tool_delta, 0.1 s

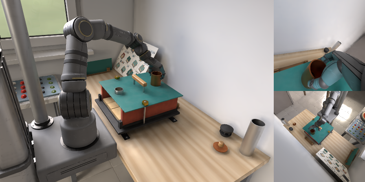R 120 404 922, 13 97 20, 86 -1 -50, 51, tips 13 8 104, 18 71 105, 3 71 105. Base. Camera 601, 2 48 88, 100 -4 0

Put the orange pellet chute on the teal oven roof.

R500500500500500500485t501524496i499485498m500491498 B500500500
